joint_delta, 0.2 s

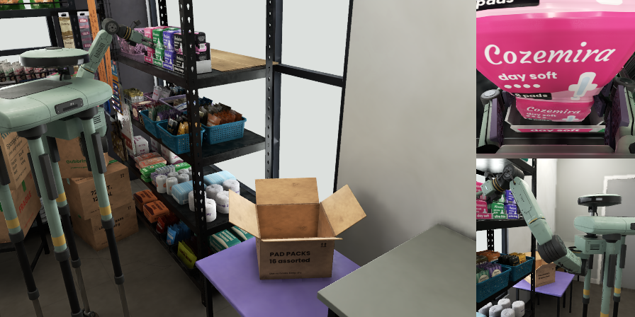R joints -57 112 35 78 82 83 -9, 774 41 1370, 78 -43 -46, -49 -87 0, 85. Torso joints 601. Base. Camera -926 -1334 1641, 81 43 -40, 46 -89 -2

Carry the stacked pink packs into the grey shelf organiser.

R500500500500500500500521 B500500500
